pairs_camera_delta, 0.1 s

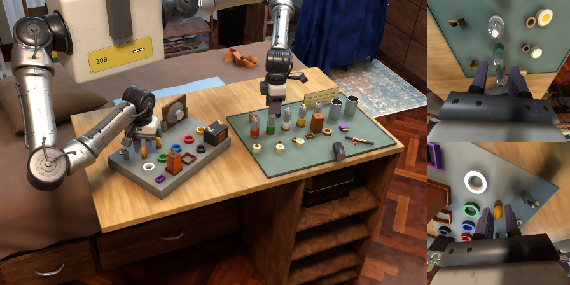R -221 13 1518, -2 78 62, -99 -9 8, 24. L 202 -124 1649, -1 78 62, 10 62 -78, 40. Base. Camera 1829, 1 -78 -62

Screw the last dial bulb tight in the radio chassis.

R: position x=+0 y=+0 z=-1 rotation rx=+0.4 ry=-20.7 rz=-16.5 | L: position x=+0 y=+0 z=+0
